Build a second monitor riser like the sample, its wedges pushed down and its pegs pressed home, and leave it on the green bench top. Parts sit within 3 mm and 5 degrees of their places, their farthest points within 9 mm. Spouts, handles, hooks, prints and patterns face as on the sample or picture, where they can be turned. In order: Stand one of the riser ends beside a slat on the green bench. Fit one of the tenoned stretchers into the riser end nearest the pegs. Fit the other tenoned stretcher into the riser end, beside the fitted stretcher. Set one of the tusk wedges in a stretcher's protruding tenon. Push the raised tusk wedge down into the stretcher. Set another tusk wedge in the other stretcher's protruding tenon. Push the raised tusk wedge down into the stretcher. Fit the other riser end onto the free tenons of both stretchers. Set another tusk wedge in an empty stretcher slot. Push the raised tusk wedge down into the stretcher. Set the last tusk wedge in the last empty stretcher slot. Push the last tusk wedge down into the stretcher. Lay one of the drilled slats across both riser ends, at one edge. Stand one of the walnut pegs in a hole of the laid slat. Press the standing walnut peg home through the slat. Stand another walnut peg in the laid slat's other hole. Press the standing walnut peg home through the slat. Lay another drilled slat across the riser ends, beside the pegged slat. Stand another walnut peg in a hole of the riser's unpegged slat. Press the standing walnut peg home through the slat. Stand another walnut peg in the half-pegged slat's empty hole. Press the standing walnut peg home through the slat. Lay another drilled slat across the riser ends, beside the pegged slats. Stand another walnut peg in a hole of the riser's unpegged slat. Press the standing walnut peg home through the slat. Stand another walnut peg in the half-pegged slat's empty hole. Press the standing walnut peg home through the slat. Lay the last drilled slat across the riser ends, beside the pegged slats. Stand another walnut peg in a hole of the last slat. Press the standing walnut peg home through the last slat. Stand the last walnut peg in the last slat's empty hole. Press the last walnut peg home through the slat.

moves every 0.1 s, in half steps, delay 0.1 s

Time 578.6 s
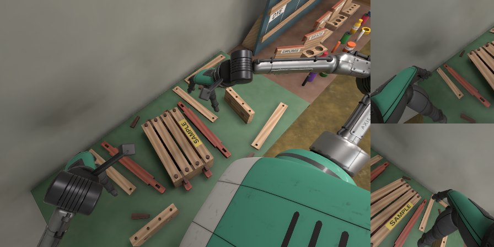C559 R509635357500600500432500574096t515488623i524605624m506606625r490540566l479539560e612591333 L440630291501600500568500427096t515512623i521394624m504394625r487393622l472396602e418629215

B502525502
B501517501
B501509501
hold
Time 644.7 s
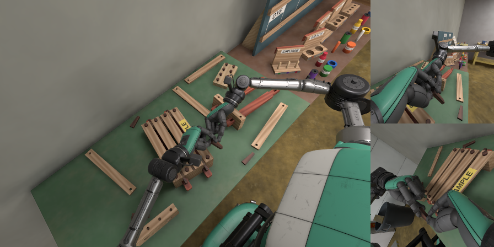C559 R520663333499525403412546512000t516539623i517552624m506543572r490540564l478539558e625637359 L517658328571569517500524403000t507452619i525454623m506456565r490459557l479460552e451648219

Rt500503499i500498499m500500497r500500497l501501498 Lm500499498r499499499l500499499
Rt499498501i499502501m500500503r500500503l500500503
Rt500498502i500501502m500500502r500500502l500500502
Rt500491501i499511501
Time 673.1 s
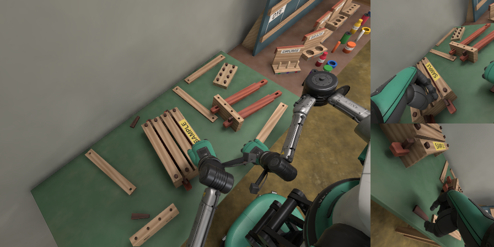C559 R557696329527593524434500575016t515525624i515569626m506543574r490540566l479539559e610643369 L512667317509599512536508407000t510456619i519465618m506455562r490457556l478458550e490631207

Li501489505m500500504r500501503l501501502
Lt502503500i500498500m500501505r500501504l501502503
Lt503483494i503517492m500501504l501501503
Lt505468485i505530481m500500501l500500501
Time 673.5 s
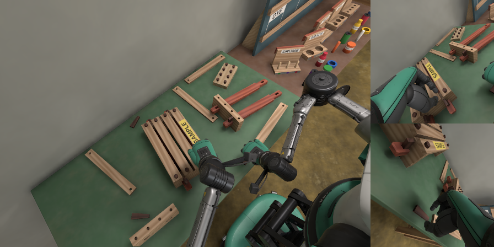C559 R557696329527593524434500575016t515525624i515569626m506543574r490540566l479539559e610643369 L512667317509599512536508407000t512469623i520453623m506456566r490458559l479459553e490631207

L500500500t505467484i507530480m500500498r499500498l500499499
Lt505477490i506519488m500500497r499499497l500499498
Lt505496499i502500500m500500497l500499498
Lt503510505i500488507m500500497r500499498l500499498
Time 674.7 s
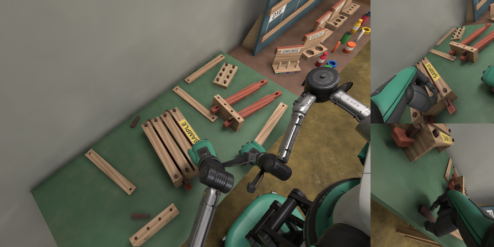C559 R557705332527593524434500575014t515527624i515567626m506543574r490540566l479539559e609639369 L512667317509599512536508407000t512465622i518457621m506456567r490458559l479460554e490631207

R501504498t500504500i501493500e496496498 Lt505477490i506519488m500500497l500499498
Rt500504500i501492500 Lt505495499i502501500m500500497r500499497
Rt500504500i501491499 Lt503510505i500488508m500500497l500499498
Rt500504500i502490499 Lt503516507i500482509r500499498l500499498
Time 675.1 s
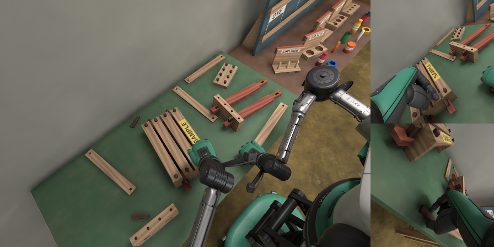C559 R557705332526593524434499575007t515532624i515563627m507543574r490540566l479539559e608637369 L512667317509599512536508407000t510452617i521471615m506456564r490457557l478459552e490631207

Rt500502500 Lt502517506i500482509m500499498r500499498
Rt500504499i502490497r500500499 Lm500500501r500500501l501501501
Rt500508497i502486495m500500497r500500497l500500498 Lm500501504r500501503l501501503
Rt501511496i502485495l501500497 Lt502501500i500499500m500501505r500502504l501502503
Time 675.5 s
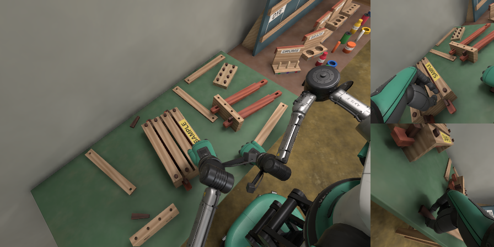C559 R557705332526593524434499575005t515532625i515561627m506543574r490540566l479539559e608637369 L512667317509599512536508407000t511468624i520453624m506455562r490457556l478458551e490631207

Rt501512497m500500497r500500497 Lt503483493i503517491l501501503
Rt501512497m500500497r500500497l501501497 Lt505468485i505530481m500500501l500500501
Rt501511497m500500497r500500497 Lt505468484i507529480m500499498r500499498l500499499
Rm500500497r500500497l500500498 Lt505478491i506519488m500500497l500499498
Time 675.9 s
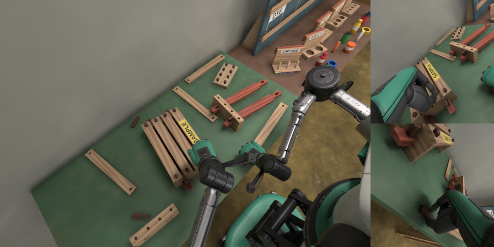C559 R557705332526593524434499575004t515533624i515560627m507543570r490540562l479540555e608637369 L512667317509599512536508407000t509461620i519462620m506456566r490458559l478459554e490631207

R503502499m500500497r500501497l500500498 L498498499500502500500t505494498i503502498
R500480500e497470501 L495494496506508492500t504504502i499492504m500501501r500501501l501501501
R496456498495498502500m500500497r500501498l500501498e503448503 L493490492512514483500t502514506i498474509m500500506r500502504l501501504
R484444497484492506500t501510497i502488496m500500497r500501498l500501498e526454511 L489488491516518479500t502522508i497463511m500500506r500502507l501503505
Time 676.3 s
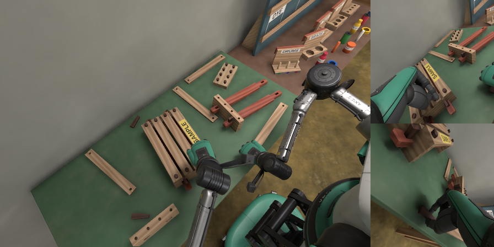C559 R557702332526594524434500575004t515532625i515560626m507544567r490540559l479540553e608635369 L512666317514598514532509406000t511451617i521470614m506456565r490458558l479459553e490632206

R472448494474488508500t501507498i501491497 L491486491516520479500t502522508m500500506r500501506l500501505
R467458496469486510500t501506499i501493498m500501500r500502500l500500501 L490486493516520479500t503517505i500474506m500500505r500500504l500501504
R467466496467486509500t501507498m500501502r500501502e549510518 L490488493517520477500t501506501i499492501m500500504l500500502
R465470495467486509500t501509498i501493498e545516516 L488486492517520477500t501501500r500500501l500500501
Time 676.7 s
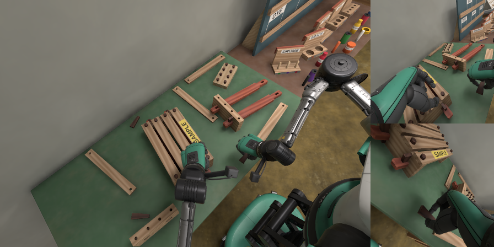C559 R551693331520598510428507569005t515531625i516559626m507544565r490541557l478541552e616628372 L511664315530593521522515404012t512473625i518435625m506456572r490460565l479461558e494632198

R465470495467486509500t501510497i501492498 L489486491517520477500i499500501
R465470495468484512500t500503499i501495498 L491488491517522477500t502499500i499501501
R465470495468484512500t499501500i500496499 L492488494517522477500i499501500
R473478497473488507500t499499502i500499501m499499508r500498507l501498507 L495490496514516482500
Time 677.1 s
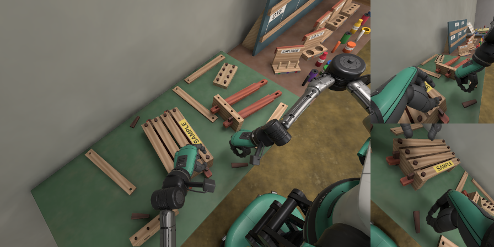C559 R542686328512598485419518555000t516539623i517552624m507545566r490542559l478541553e624630375 L509660314551582527509526404014t513473625i517433626m506456574r490460566l479461559e495634194

R487490499 L498496499507508490500
R496498498497500503500t499502501i500499501 L500498500i499501500
R501500498t499505500m500500502l500500501 Lt501499499
Rt500503499i501497499
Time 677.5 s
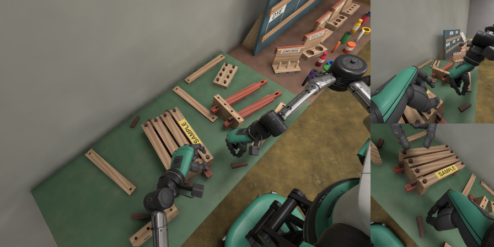C559 R539684328509597476416521550000t515539625i516552626m506544574r490540566l479539560e627632376 L508659314558577527506530405013t514473625i516434625m506456574r490460566l479461559e495635195

R501502498500504500500t501503499i501496499 Li499500500
R503506497504516500500t501497499i500502500
R510512493509526500500t500490500i499512500
R512514492512532499500t500486500i498517500
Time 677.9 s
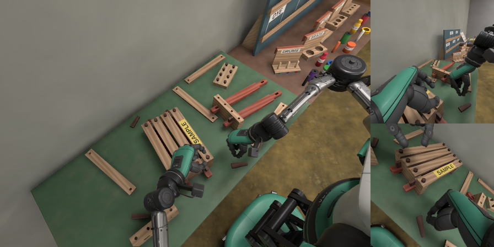C559 R540685327507597478420519557000t516538624i517552626m506543574r490540566l479539559e626632375 L508659314558577527506529405012t515472624i515434625m506456574r490460566l479461559e495635195

R512514492512534499500i498516499
R510514491510534498500i499509499
R510516491510534498500
R512516492512534499500e460500487
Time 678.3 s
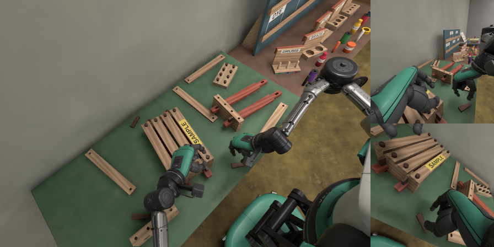C559 R542688326504599484438515577016t515526624i515568625m506544574r490540566l479539559e620633374 L508659314558577527506529405012t515472624i515434625m506456574r490460566l479461559e495635195

R512514492512534499500e462500487
R510514491511534500500e459504484
R510516491510534498500e458506481
R510516491510534498500e457496479
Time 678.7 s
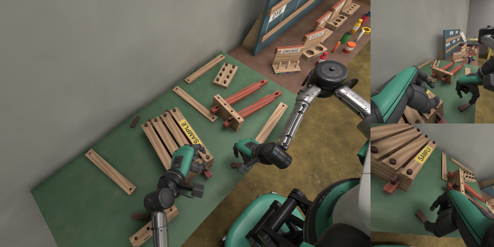C559 R545692324500600492460508591016t515525624i515569625m506544574r490540566l479539559e611633371 L508659314558577527506529405012t515472624i515434625m506456574r490460566l479461559e495635195

R510514491510532498500e456484476
R510514491510532498500e457480474
R510512493509528500500e464482477
R506506496504514500500e480490487
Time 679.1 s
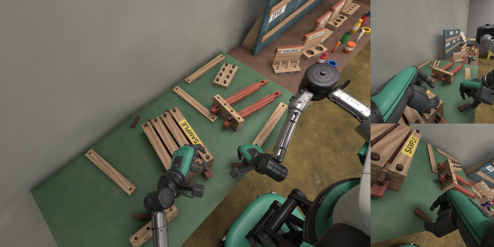C559 R547695323500600498481502598016t515525624i515569625m506544574r490540566l479539559e602631366 L508659314558577527506529405012t515472624i515434625m506456574r490460566l479461559e495635195

R503502499501504498500
hold
hold
hold
